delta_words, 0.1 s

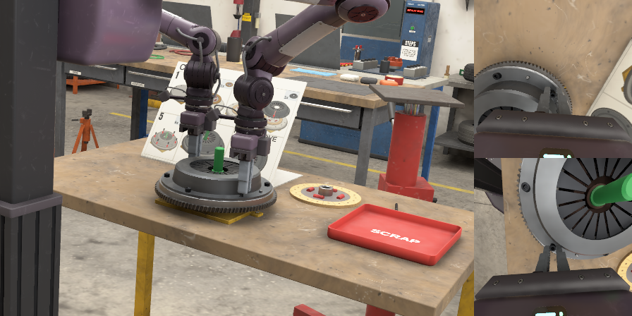R 53 418 1415, 0 100 0, 31 0 95, 12. L -68 419 1621, -1 100 0, 31 0 95, 11. Base. Camera 1296, 2 24 97, 100 -9 0

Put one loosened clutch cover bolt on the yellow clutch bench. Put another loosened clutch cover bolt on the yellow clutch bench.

R up 4 tipaway 0 close 12 L right 1 up 4 tipaway 0 close 11 B500500500
